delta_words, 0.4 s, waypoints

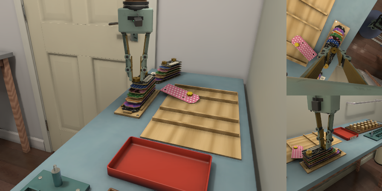R -25 272 815, 0 100 0, -100 0 1, 28. Camera 1302, 0 41 91, 100 -1 0

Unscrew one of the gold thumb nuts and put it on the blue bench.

R right 1 down 1 near 1 ccw 39 close 10
